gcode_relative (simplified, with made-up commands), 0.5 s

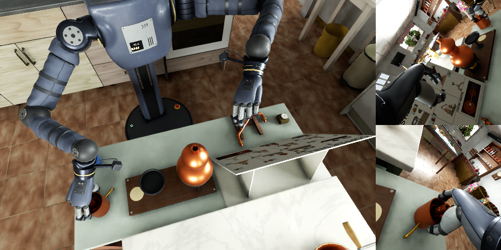R 573 -401 69, 2 -15 -99, 81 -58 11, 69, tips 15 4 125, 24 88 126, 6 88 125, -10 40 59, -21 39 54. L 604 160 259, 37 -5 -93, -55 79 -27, 30, tips 14 -24 124, 24 -69 125, 6 -69 125, -10 -40 66, -22 -39 60. Camera 854 -148 834, -46 21 -86, 45 89 -2

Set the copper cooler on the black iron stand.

T1 G91 G1 X1.5 Y7.9 Z28.2 A0.1 B0.1 C5.3 S54.4
T1 M100 (ring) 0.1 0.9 -1.3
T1 M100 (little) -0.4 1.1 -1.9
T2 G91 G1 X0.0 Y0.0 Z0.0 A0.0 B0.0 C0.0 S30.0
